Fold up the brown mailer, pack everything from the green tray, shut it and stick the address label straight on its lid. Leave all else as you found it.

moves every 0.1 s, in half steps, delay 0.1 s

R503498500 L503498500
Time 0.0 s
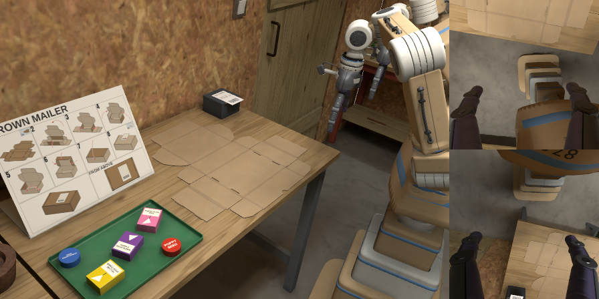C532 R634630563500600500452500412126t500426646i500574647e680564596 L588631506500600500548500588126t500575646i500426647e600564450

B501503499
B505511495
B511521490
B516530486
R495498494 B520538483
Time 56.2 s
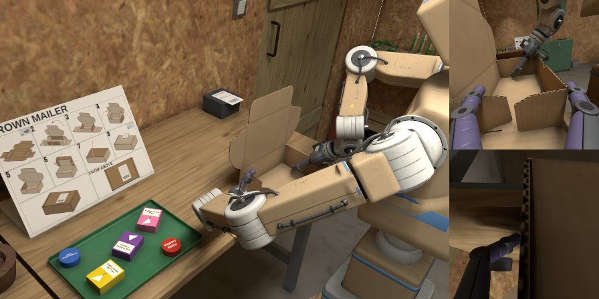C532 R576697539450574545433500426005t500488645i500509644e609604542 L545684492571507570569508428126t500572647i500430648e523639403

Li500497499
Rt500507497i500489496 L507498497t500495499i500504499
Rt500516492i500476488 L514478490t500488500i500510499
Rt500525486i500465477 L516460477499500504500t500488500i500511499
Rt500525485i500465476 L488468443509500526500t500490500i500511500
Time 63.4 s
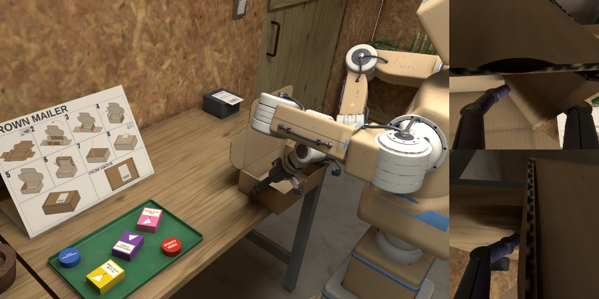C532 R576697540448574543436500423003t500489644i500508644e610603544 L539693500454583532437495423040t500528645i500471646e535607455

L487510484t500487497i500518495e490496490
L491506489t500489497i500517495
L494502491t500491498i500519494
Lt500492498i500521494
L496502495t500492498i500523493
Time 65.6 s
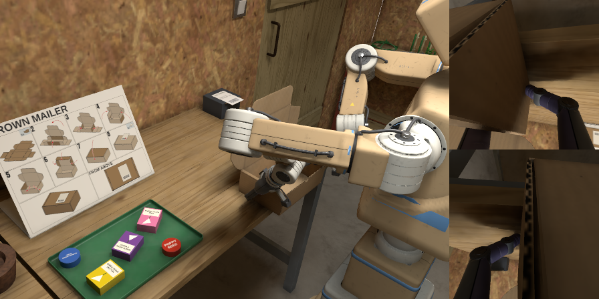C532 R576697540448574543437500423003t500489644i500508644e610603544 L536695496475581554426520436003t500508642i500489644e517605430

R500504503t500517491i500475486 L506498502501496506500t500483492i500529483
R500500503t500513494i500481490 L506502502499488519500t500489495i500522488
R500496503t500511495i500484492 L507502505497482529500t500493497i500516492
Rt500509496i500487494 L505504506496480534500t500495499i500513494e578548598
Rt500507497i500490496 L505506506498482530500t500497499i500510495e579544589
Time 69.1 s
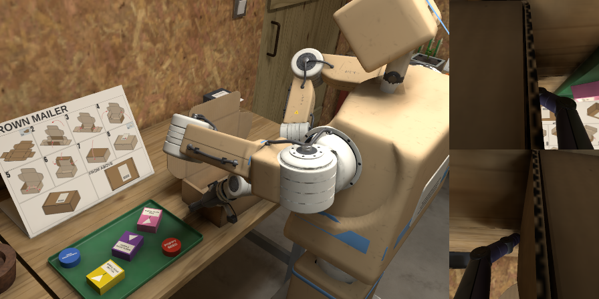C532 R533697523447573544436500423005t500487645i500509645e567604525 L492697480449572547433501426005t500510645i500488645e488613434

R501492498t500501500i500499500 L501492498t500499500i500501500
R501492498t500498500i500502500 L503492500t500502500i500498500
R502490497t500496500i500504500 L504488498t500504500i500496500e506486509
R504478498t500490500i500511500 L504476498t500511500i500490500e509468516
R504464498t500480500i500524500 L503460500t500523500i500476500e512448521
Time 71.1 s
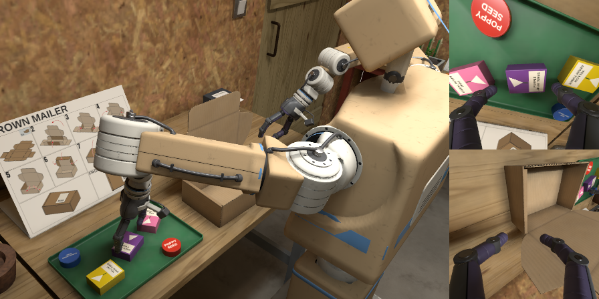C532 R546664531440577476440438450050t500466646i500533647e635590562 L452689437484599506467500406085t500551646i500449647e466590387

R523492519471500507500
hold
hold
L500500497
hold
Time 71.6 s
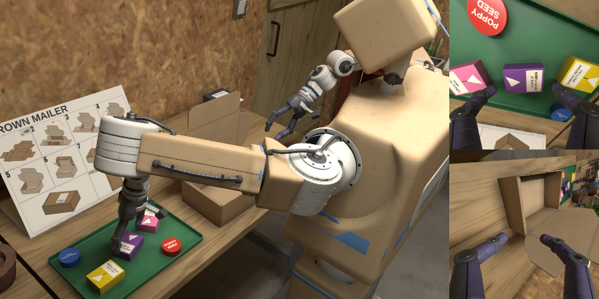C532 R550663534438568462443427462050t500466646i500533647e647595561 L452688437483598506467500406085t500551646i500449647e466590387

hold
L500498497
hold
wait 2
L501514498t500493500i500505500
L501528498
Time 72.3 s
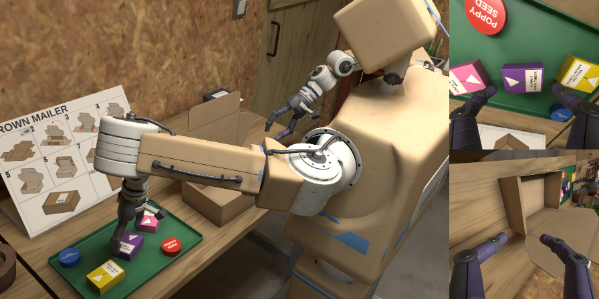C532 R550663534438568462443427463050t500466646i500533647e647595561 L451689437483598506467500406085t500551646i500449647e466590387

L501532498t500495500i500505500
L501530498i500505500
L503520500i500505500
R504498498 Lt500504500i500505500
Li500505500
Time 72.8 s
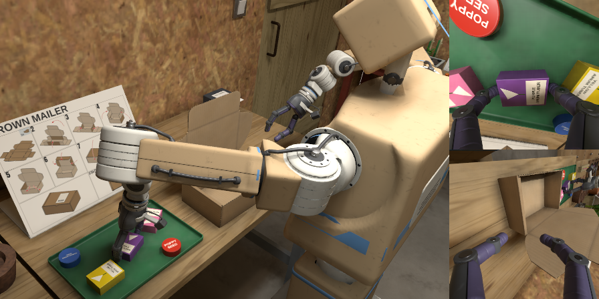C532 R550663534438568462443427463050t500466646i500533647e646595561 L451697437483598506467500406072t500545646i500456647e466595389

R501498498 Li500505500
Li500505500
Li500505500
Li500505500
Li500505500
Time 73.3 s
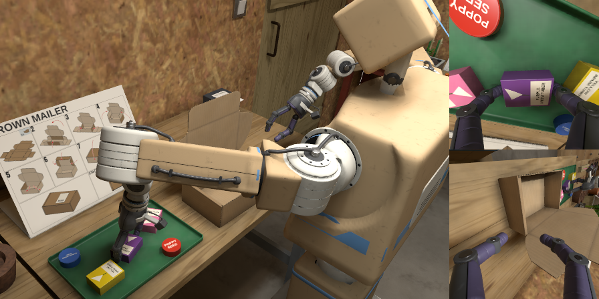C532 R550663534438568462443427463050t500466646i500533647e647595561 L451697437483598506467500406069t500549646i500463647e466595389

Li500501500
Lt500494500i500505499
Lt500490500i500510498
Lt500487499i500514497
Li500514497
Li500516497
hold
L501492498
L501466498
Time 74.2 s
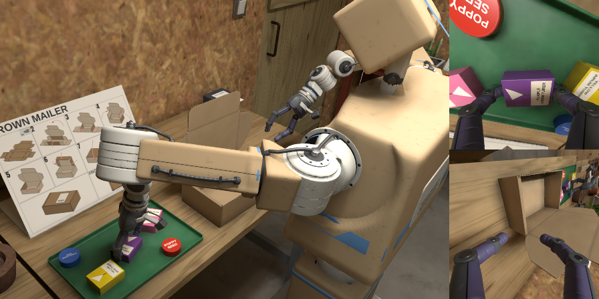C532 R550663534438568462443427463050t500466646i500533647e647595561 L451697437483598506467500406064t500546646i500465646e466595389

L507438500500502500500
L536430518500508500500
L570434536500514500500
L592444547498516499500
L600456553498516499500e515466566
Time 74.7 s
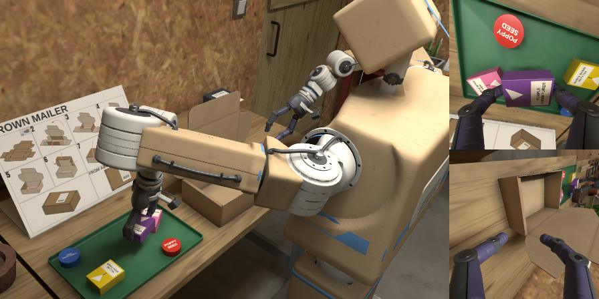C532 R550663534438568462443427463050t500466646i500533647e647595561 L461681443483598508460500408064t500546646i500465646e467588389

L605460556498518499500e521466578
L605460556498518499500e529470584
L604464558500518500500e537476587
L602468564501518498500e544478587
L594480571500516497500e555480589
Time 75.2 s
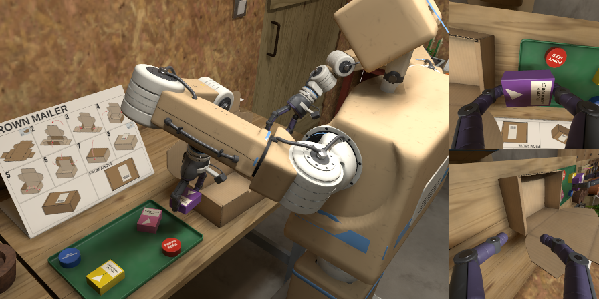C532 R550663535438568462443427463050t500466646i500533647e646595561 L489671459484598510446500416064t500546646i500465646e474579410

L589488582500518500500e568480594
L584494586500518500500e573490588
L582502582501516498500e571504576
L564536562501512498500
L542574541503508500500
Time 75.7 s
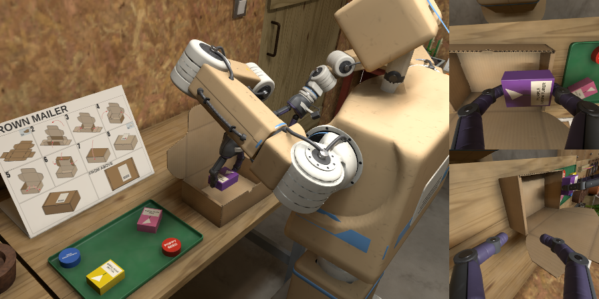C532 R550663535438568462443427463050t500466646i500533647e646595561 L513671482487599511433499426064t500546646i500465646e492575435

L518602523503506500500
L504608505
L498580496
L496546495
L499518494
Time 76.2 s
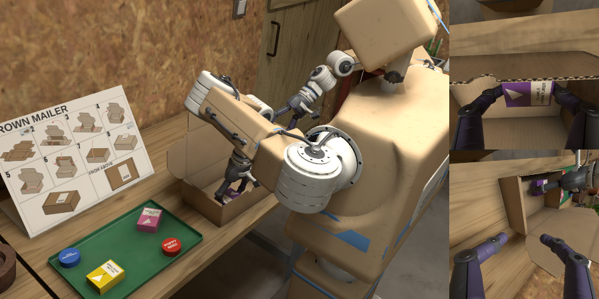C532 R550663535438568462443427463050t500466646i500533647e646594561 L517695487488599511431499428064t500546646i500465646e498594444

L501504496
hold
hold
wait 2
L498496496
hold
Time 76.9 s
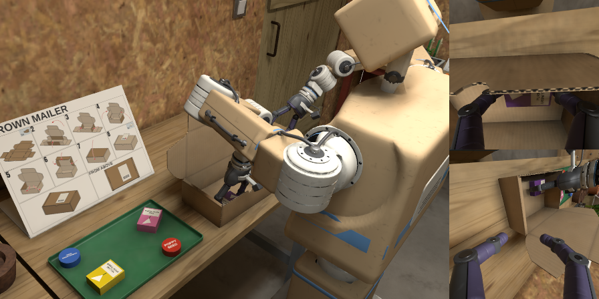C532 R550663535438568462443427463050t500466646i500533647e646595561 L517697487487599512431500428064t500546646i500465646e498596444

hold
hold
L500494497t500495500i500508499
L500492497t500499500i500501500
L500492497t500502500i500498500
L501490496t500504500i500496500
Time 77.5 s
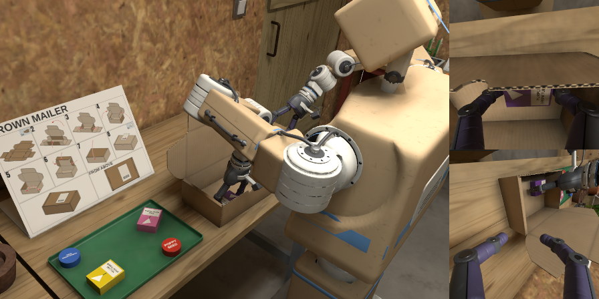C532 R550663535438568462443427463050t500466646i500533647e646595561 L516696487487598512431500428066t500547646i500465647e498595444

L501478496t500507500i500488500
L501462498i500488500
L501430496t500501500i500491500
L497404491t500495500i500497499
L477410470502510501500
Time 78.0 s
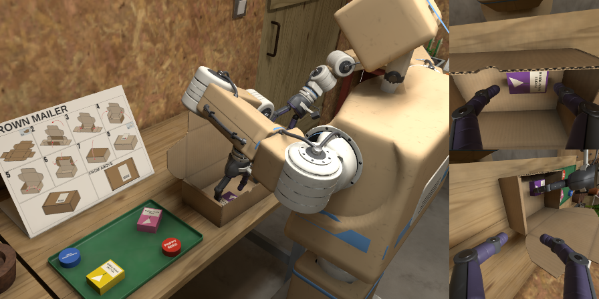C532 R550663535438568462443427463050t500466646i500533647e646595561 L516687487487598512431500428084t500554646i500453647e497589443

L455436446506522502500
L434466427508534503500
L424492417509542504500e416484393
L422502416510542502500
L420504422510542502500
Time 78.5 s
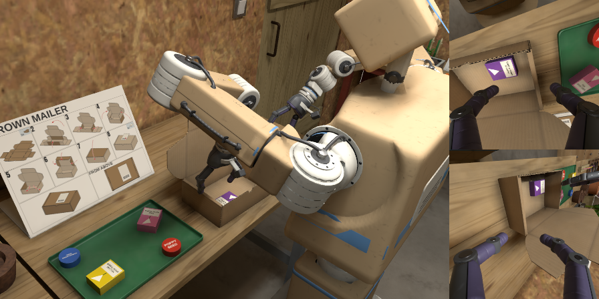C532 R550663535438568462443427463050t500466646i500533647e646595561 L503673472489597522416502446080t500549646i500452646e480578422

L411514445509542504500
L402526468509544504500
L396536488509544504500e478538419
L395540500511544505500
L406546505514544505500
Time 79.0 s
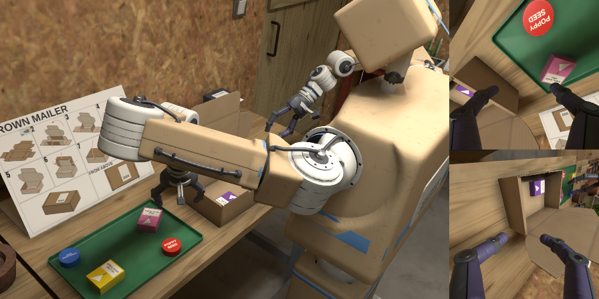C532 R550663534438568462443427463050t500466646i500533647e647595561 L478679460498594533401503485080t500549646i500452646e467585390

L419552504514542505500
L453534501508526506500
L486510500
hold
hold
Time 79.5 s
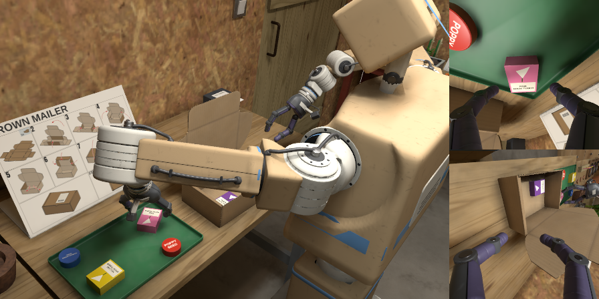C532 R550663534438568462443427462050t500466646i500533647e647595561 L461689461505591540401500514080t500549646i500452646e466594386

hold
hold
L503498502
hold
hold
L503496500
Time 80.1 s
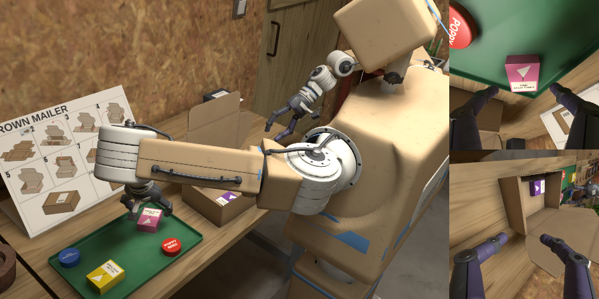C532 R550663534438568462443427463050t500466646i500533647e647595561 L461689462505591540401500513080t500549646i500452646e466594387

hold
hold
L503514500t500496500i500506500
L502530501
L502534501
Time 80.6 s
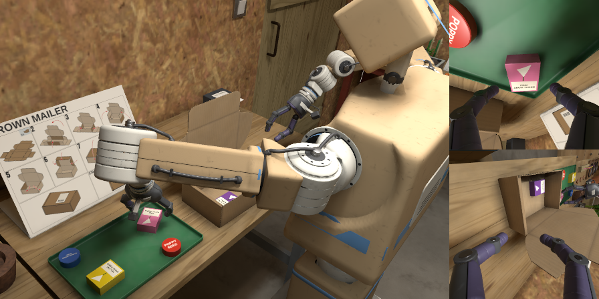C532 R550663534438568462443427463050t500466646i500533647e647595561 L461690462505591540401500513078t500548646i500453646e466595387

L502530501501500498500t500497500i500506500
L501516498i500506500
Lt500495500
Lt500495500i500505500
L501498498t500495500i500505500
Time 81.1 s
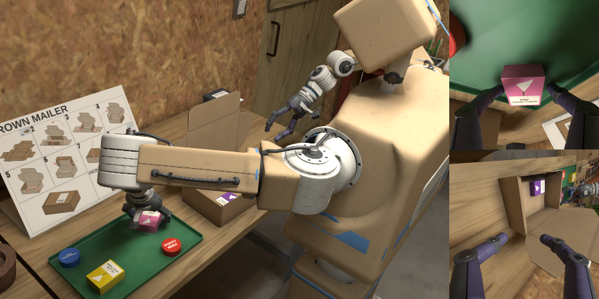C532 R550663534438568462443427463050t500466646i500533647e647595561 L461697462506591541401500513064t500542646i500462646e466599389

Lt500495500
Lt500495500i500504500
Lt500495500i500504500
Lt500495500i500504500
Lt500499500i500500501
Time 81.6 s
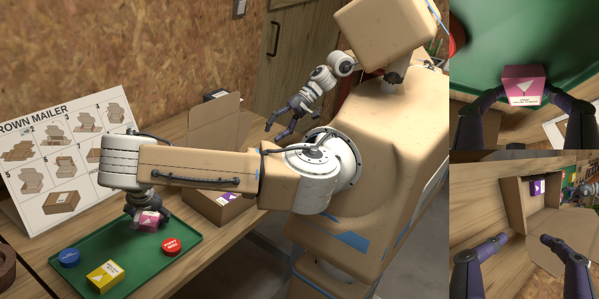C532 R550663535438568462443427463050t500466646i500533647e647595561 L461697462506591541401500513050t500534646i500468646e466599389

Lt500497500i500505500
L501496496t500494499i500511498
Lt500491498i500515496
Li500514497
Lt500489498i500514497
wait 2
L501466498
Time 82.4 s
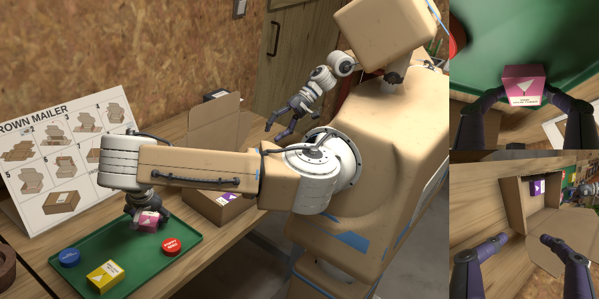C532 R550663535438568462443427463050t500466646i500533647e647595561 L461697462506591541401500513046t500533646i500469646e466599389

L506434499500502500500
L535420502500510500500
L567416505500520500500
L589422509497526500500
L599432515498528499500
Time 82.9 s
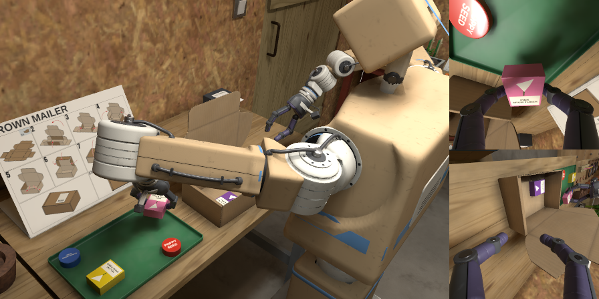C532 R550663534438568462443427463050t500466646i500533647e647595561 L469681463508591541402500520046t500532646i500469646e466590386

L603450538500528500500e511466554
L598470559498526499500e514476581
L592482574498526499500e523486599
L588492583500526500500e532494605
L587494588501526498500
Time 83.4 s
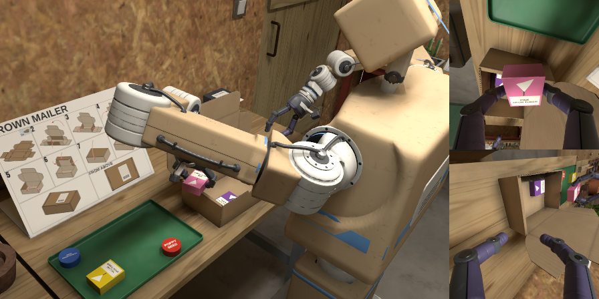C532 R550663535438568462443427463050t500466646i500533647e646595561 L495670476518592536410500544046t500532646i500469646e470582402

L586494587501526498500
L585496584500526500500
L580502581502524501500
L563536564503518500500
L541572543503512500500
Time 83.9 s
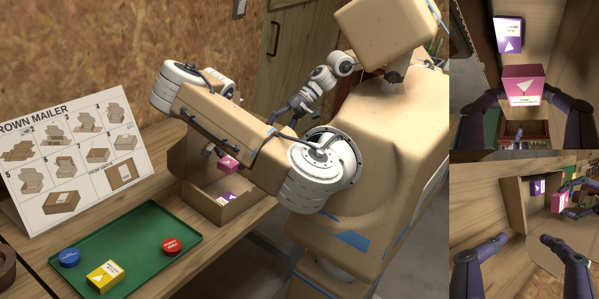C532 R550663535438568462443427463050t500466646i500533647e646595561 L518670501526592530424501565046t500532646i500469646e484583430

L518602520
L502608504e521572522
L498584496
L496546495
L496520495
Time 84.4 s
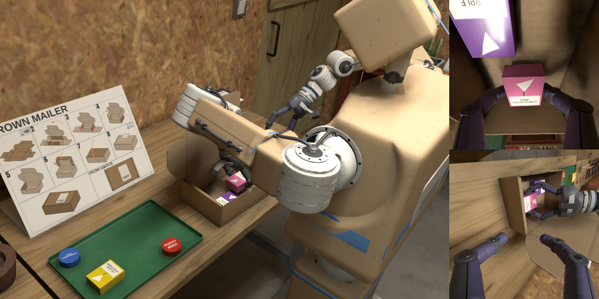C532 R550663535438568462443427463050t500466646i500533647e646595561 L524694507529591529428501569046t500532646i500469646e492600440

hold
hold
hold
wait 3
L499496494
hold
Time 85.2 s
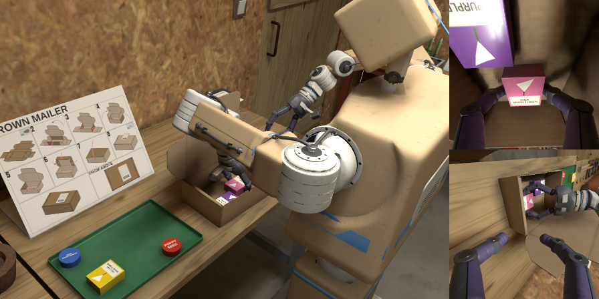C532 R550663535438568462443427463050t500466646i500533647e646595561 L524696507528591529428500569046t500532646i500469646e492602440

hold
L500498497
hold
Lt500495499i500508499
L501494496t500499500i500501500
L501490496t500502500i500498500
L500490497t500504500i500496500
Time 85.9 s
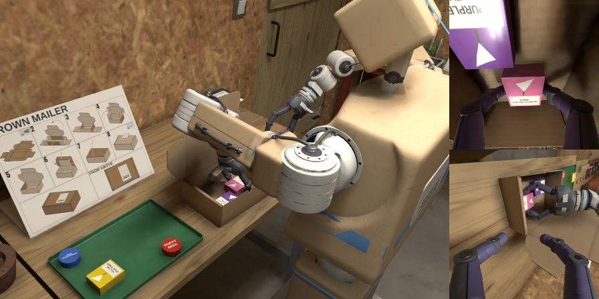C532 R550663535438568462443427463050t500466646i500533647e646595561 L523696507528591529428500569048t500533646i500468647e492602440

L501484498t500508500i500492500
L501472498
L501444496t500504500
L499408494i500498500
L487402476498494499500
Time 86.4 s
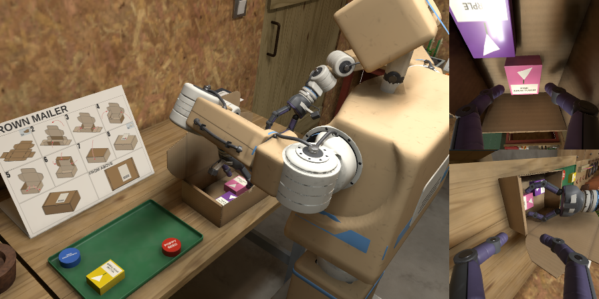C532 R550663535438568462443427463050t500466646i500533647e646595561 L523689507528591530427500569063t500541646i500461647e491597438

L465426446496484499500
L442456423494468498500
L429480409491448499500e443478421
L427496402488436499500e452484422
L427500402487434498500e461490426
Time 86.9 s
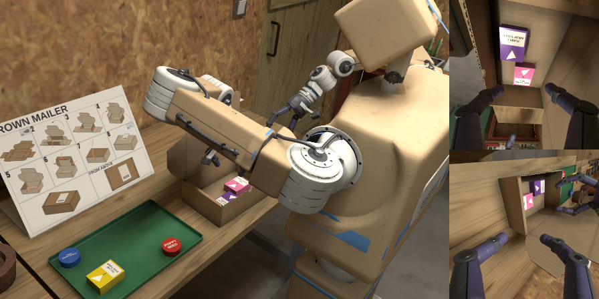C532 R550663535438568462443427463050t500466646i500533647e646595561 L512672492520592533413502549064t500541646i500460647e478584423

L426502404487434498500
L424502403486432500500
L424500403486430500500
L426500404488432499500
L431510400488432499500e489496439
